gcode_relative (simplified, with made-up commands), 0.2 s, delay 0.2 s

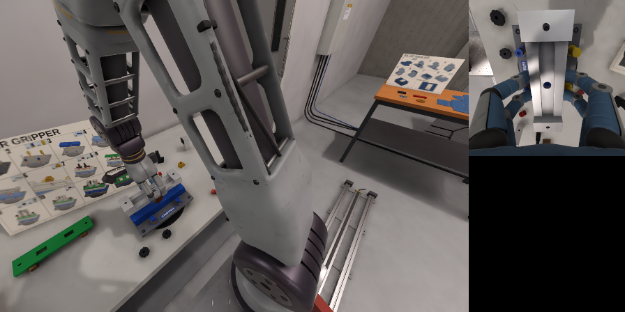R 689 77 113, 0 0 -100, 100 1 0, 49, tips 18 -31 146, 18 33 146, -18 33 146, -18 -32 146. Base. Camera 258 129 564, 51 -54 -66, -73 -69 0

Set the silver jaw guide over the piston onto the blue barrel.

G91 G1 X0.0 Y0.0 Z-6.4 A-0.2 B0.2 C0.0 S34.2
